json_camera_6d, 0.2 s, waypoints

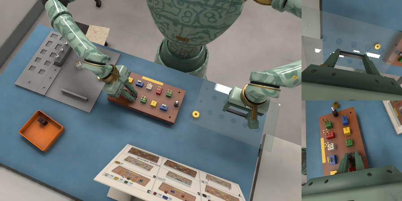R -70 -20 876, 54 52 67, -37 85 -36, 19. L 297 39 776, 1 38 92, -93 -34 15, 69. Base. Camera 1671, -1 -39 -92
{"right": {"position": [-0.070, -0.020, 0.876], "rotation": [0.755, 0.052, -0.653, -0.372, 0.855, -0.362], "gripper": 0.019}, "left": {"position": [0.297, 0.039, 0.776], "rotation": [-0.372, 0.859, -0.353, -0.928, -0.340, 0.149], "gripper": 0.069}, "base": [0.000, 0.000, 0.000]}

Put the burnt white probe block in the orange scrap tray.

{"right": {"position": [-0.070, -0.021, 0.874], "rotation": [0.755, 0.052, -0.653, -0.373, 0.854, -0.363], "gripper": 0.000}, "left": {"position": [0.297, 0.038, 0.775], "rotation": [-0.372, 0.858, -0.354, -0.928, -0.340, 0.149], "gripper": 0.059}, "base": [0.000, 0.000, 0.000]}
